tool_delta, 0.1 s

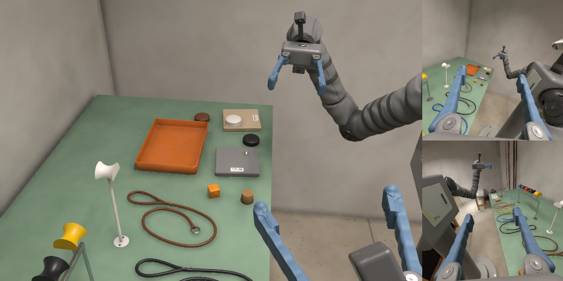R 196 421 833, -24 14 -96, -97 -1 24, 98. L 122 305 308, -4 7 100, 99 -12 5, 124. Camera 1609, 0 57 82, 100 1 0

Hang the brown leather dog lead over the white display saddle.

R447533540487491506492 L500500500
